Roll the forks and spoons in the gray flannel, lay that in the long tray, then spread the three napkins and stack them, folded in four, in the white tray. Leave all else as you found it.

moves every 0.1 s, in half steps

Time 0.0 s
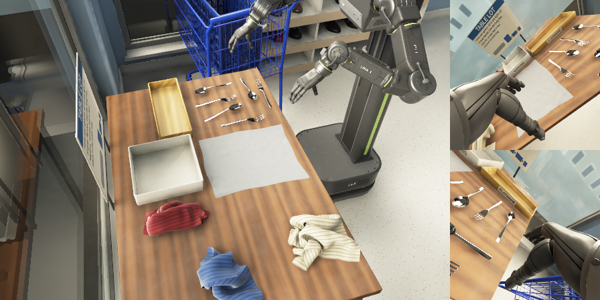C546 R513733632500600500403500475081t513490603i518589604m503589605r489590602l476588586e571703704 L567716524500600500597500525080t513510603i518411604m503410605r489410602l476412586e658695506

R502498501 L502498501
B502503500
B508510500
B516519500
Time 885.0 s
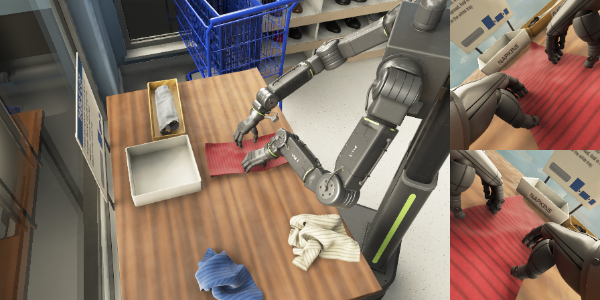C546 R516768514504599487408498460050t512508604i518570606m504570605r489571602l477573592e597695558 L522768484498599514600502499049t513492605i518430605m504430605r489429602l477427592e574708409

hold
Rm500501501
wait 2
Rt500506501i500495500m500496501r500495500l500495500 Lt500495500i500506500m500505500r500505500l500505500
hold
Rt500506500m500495500r500495500l500495500 Lr500505500l500505500
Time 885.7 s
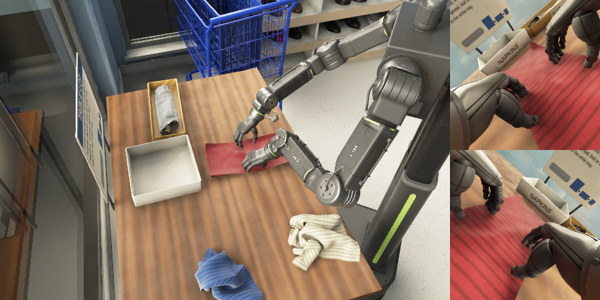C546 R516768514504599487408498460046t512509605i518567606m504569605r489567602l477568592e597695558 L522768484498599514600502499044t513490605i518434605m504432605r489432602l477432592e574708409

Rt500504500i500495500m500495500r500495500l500495500 Lt500495500i500505500m500505500r500505500l500505500
Ri500494500m500495500r500495500l500495500 Lr500505500l500505500
Rt500504500i500494500r500495500l500495500 Lt500496500i500504500m500505500r500505500l500505500
Rt500505500i500494500m500496501r500495500l500495500 Lt500495500i500504500m500504500r500505500l500505500
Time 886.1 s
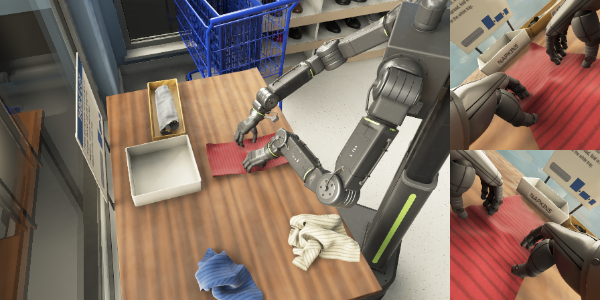C546 R516768514504599487408498460039t512511605i518561606m504565605r489561602l477563592e597695558 L522768484498599514600502499037t513487605i518439605m504436605r489438602l477437592e574708409

Ri500494500m500496501r500495500l500495500 Li500504500m500504500r500505500l500505500
Rt500506500i500494500m500496501r500495500l500495500 Lt500495499i500504500m500504500r500505500l500505500
Rt500506500i500494500m500495500r500495500l500495500 Lt500494499i500504500m500504500r500505500l500505500
Rt500506500i500494500m500495500r500495500l500495500 Lt500495500i500504500m500504501r500505500l500505500
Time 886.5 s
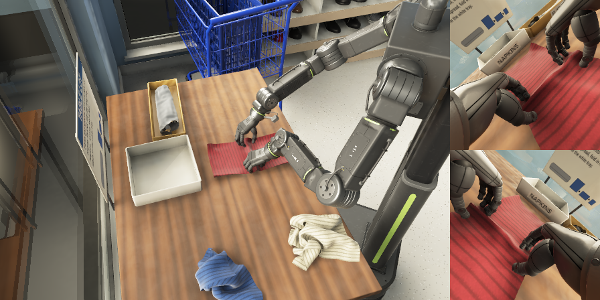C546 R515768513504599487408498460031t513514605i518554606m504562605r489556602l477557592e597695558 L522768484498599514600502499029t513483604i518443605m504440605r489443602l476443592e574708409

Rt500507500i500494500m500495500r500495500l500495500 Lt500496500i500504500r500505500l500505500
Rt500508499i500493499m500495500r500495500l500495500 Lt500496500i500504500m500504500r500505500l500506500
Rt500508499i500493499m500496500r500495500l500495500 Lt500496500i500504500m500504500r500505500l500506500
Rt500508499i500494499m500496500r500495500l500495500 Lt500496500i500505500m500504500r500505500l501506500
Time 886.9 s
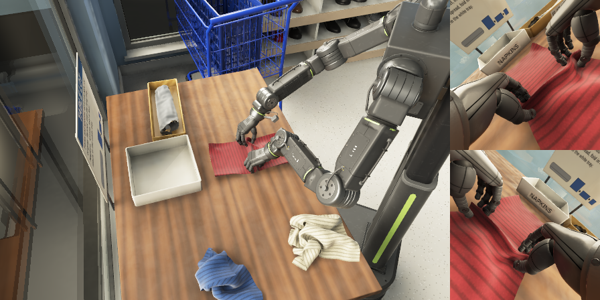C546 R516768513504599487408499460019t513519605i518546605m504555605r489549602l477550592e597695558 L522768484498599514600502499019t513478604i518449605m504445605r489450602l476451592e574708409

Ri500495500m500496501r500495500l500495500 Lt500495500i500505500m500504501r500505500l501506500
Rt500506500i500495500m500496501r500494500l500495500 Lt500495500i500505500m500504501r500506500l500506500
Rt499506500i500494499m500496501r500494500l500495500 Lt500495500i500505500m499504501r500506500l500506500
Rt499506500m500496500r500494500l500494500 Lt500495500i500505500m499504500r500506500
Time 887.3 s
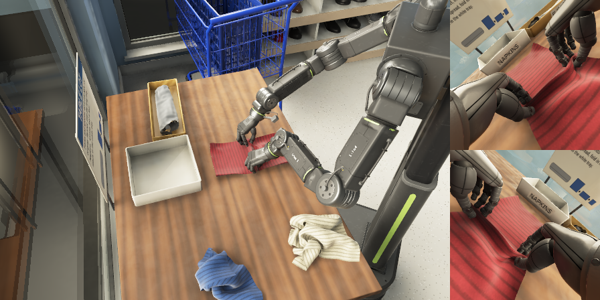C546 R515768513504599487408498460010t513523605i518543606m504550605r489543603l476544592e597695558 L522768484498599514600502499008t513473604i518454606m504450605r489456603l476458592e574708409

Rt499508499m499495500r500495499 L503504501t499495500i500505499m500504500r500505500
Rt500503499i499498499m499496500 Lt499495500i500506498m500504500
Rm500496500 Lt500494500m500504501
Rm500495500 Lt500498499m500504500
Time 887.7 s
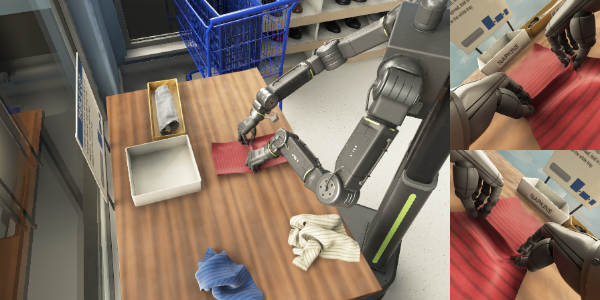C546 R516768513504599487408498460006t513524605i518540605m503545605r489538602l476540592e597695558 L522768484498599514600502499004t513471605i518457605m503453605r489461603l477460592e574708409

Lm500499500
Rm500496501 Lm500499500
R504504505t500511498i500496499m500499500 L504502499
R504500505t502521494i499491496m500498498 L504496499
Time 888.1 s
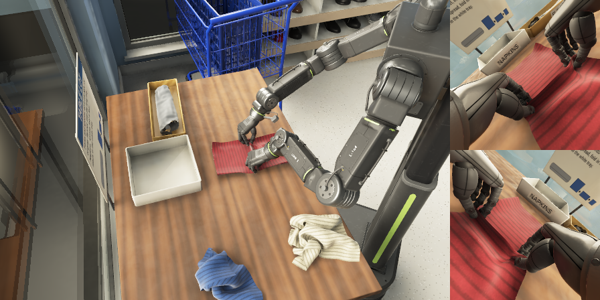C546 R515768513504599487408498460004t513523605i518539604m503541605r489538602l476540592e597695558 L522768484498599514600502499004t513473605i518458605m504453605r489461603l477460592e574708409

R504494505t503529489i498487493m500496497 L502490499t500490498i499503499m500501500r501499499l500499500
R503486503 L503484501t501480493i498508497m500504498
R503480503t502524490i496488494m501495498 L503478501t503474489i498513495m500506497
R504474500t502523491 L504476500r500501500
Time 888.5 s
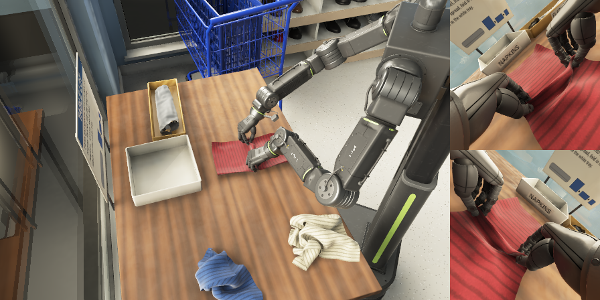C546 R516766514504599487408499460000t513528604i518540605m503541604r489538602l476540592e597695559 L522766484498599514600502499001t513468604i517455606m503455604r490460602l477459592e574708408

R504470500499500503500 L504472499m500505498l500501500
R504470500 L502470499501500502500t502477490r500503500
R503466501498500505500m500494497 L502466499500500504500
R503464501496500506500 L503464501500500506500m501505498
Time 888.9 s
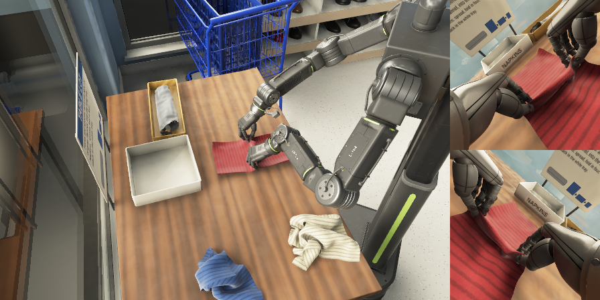C546 R516762514503599487408497460000t513528604i519540605m504541605r489538602l476540592e598694563 L522761484497599514600503499000t513469605i518456606m503456604r489460603l477460592e574707407

R503460501497500508500 L503460501501500508500e493492492
R505458502497500508500 L503460501499500509500e493490492
R504458500495500509500 L503458501499500509500e493490492
R504458500495500509500 L504458500499500509500
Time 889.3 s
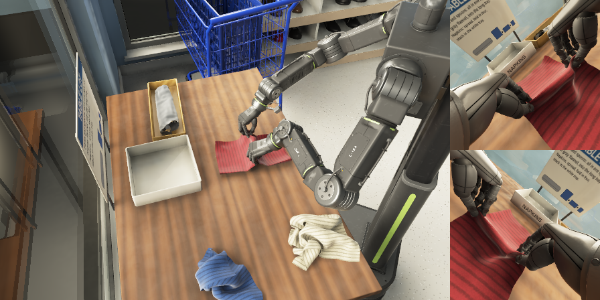C546 R516755514498599485408492461000t513528604i519540605m503541605r489538602l476540592e599693567 L522755484493599514600507499000t513469605i518456606m504456604r489461603l477460592e573705405

R504460500495500509500 L504460500500500511500
R505462502497500508500 L504464500t502477491
R504470500 L503470501501500508500
R503478501498500505500 L503480501
